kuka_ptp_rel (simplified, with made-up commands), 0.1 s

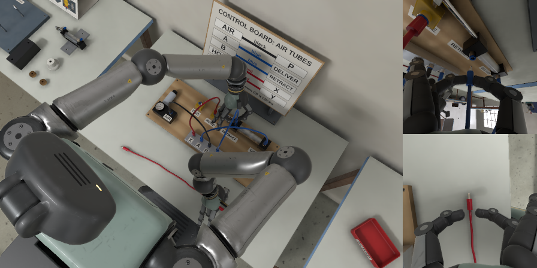R joints 85 14 -134 126 -75 -18 23, 262 -216 42, -7 -38 -92, -100 1 8, 18, tips 0 -18 129, 23 103 129, 0 17 131, -23 101 131. L joints 87 -8 -131 43 -44 55 -66, 570 -73 105, -36 -36 -86, 72 -70 -1, 6, tips 0 13 128, 23 -89 140, 0 -11 130, -23 -78 145. Torso joints 879. Base. Camera 177 -206 1182, 23 19 -95, 60 -80 -1

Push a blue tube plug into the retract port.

R: GRIP(18.0)
L: PTP_REL {A1 -0.39, A2 -0.68, A3 -0.77, A4 -1.06, A5 0.16, A6 0.51, A7 0.09}
L: GRIP(0.0)
